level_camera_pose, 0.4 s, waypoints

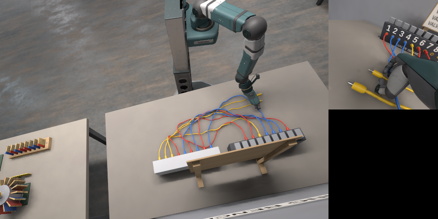R 399 1188 566, 36 93 6, 18 0 -98, 9, tips 18 30 106, 18 64 108, 6 43 74. Base. Camera 2004, -17 89 43, 98 18 0
R600797392536593506518500402009t500500500i500500500m500500500 B500500500

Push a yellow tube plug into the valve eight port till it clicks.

R599796392535593507518500402009t499500500i499500500m500500501
